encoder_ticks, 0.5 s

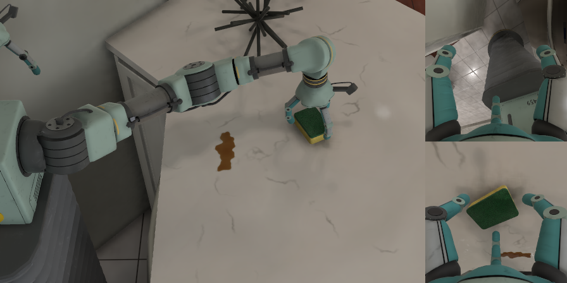R joints 71 41 75 49 80 122 -93, 346 -763 48, 3 -3 -100, -83 55 -5, 102, tips 0 -59 147, 51 29 147, -51 29 147. L joints 121 12 -84 115 -92 107 -21, 314 -15 287, 0 0 -100, 0 -100 0, 142, tips 0 82 147, 71 -41 147, -71 -41 147. Torso joints 416. Camera -884 -633 1424, 64 7 -76, 3 -100 -7
2859,2518,2897,2602,2953,3432,988,102,0,-59,147,51,29,147,-51,29,147,3424,2186,1096,3352,1006,3270,1815,142,0,82,147,71,-41,147,-71,-41,147,416

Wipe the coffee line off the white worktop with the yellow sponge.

2826,2517,2920,2586,2995,3391,1022,103,0,-59,147,52,29,147,-52,29,147,3424,2186,1096,3352,1006,3270,1815,142,0,82,147,71,-41,147,-71,-41,147,416
